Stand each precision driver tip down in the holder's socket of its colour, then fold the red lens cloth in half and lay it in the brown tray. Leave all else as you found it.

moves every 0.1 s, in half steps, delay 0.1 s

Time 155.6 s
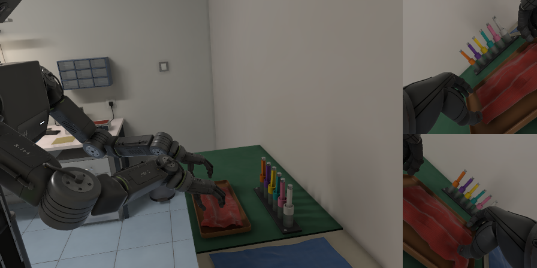C519 R498623439525597504596475514040t513513605i518566605m503566605r490566602l476567592e429569369 L492623484524597504404525486040t513488604i518435605m503434605r489433602l477432592e389591511

hold
hold
R500498500 L500498500
hold
hold
L498498501
R497498499
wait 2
R496508500500500504500 L497508497499500503500
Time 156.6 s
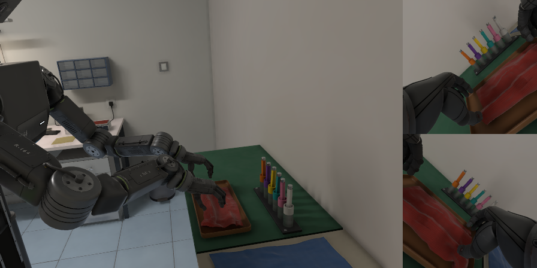C519 R498623439525597504596475514040t513513605i518566605m503566605r490566602l476567592e429568369 L492623484525597504404525486040t513488604i518435605m503434605r489433602l477432592e390591511

R496518500499500507500 L496520495499500507500
R494532500499500513500 L496534491497500514500
R494544502498502516500 L496542491496500517500
R496544502498500516500 L497542493498500516500
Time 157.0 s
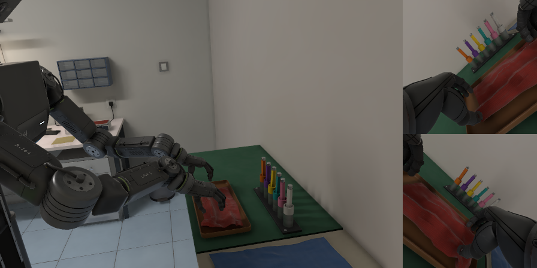C519 R498628439519598503597481514040t513513605i518566605m503566605r490566602l476567592e429569371 L491628483519598503403519486040t513488604i518435605m503434605r489433602l477432592e391591509

R498540501497500514500 L497536497499500513500
R498532501498500512500 L497530499498500512500
R497526499499500509500 L497524499498500510500
R497518499 L499516498
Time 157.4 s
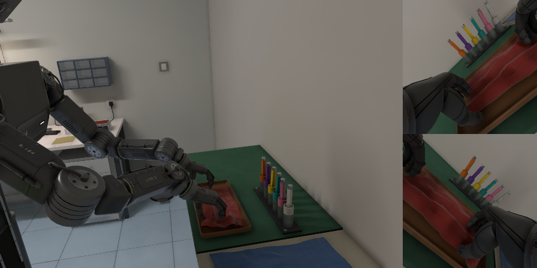C519 R497634439512599502598488514040t513513605i518566605m503566605r490566602l476567592e429570374 L491633482511599502402512486040t513488604i518435605m503434605r489433602l477432592e393590507

R497508499499500503500
R498502501
hold
hold
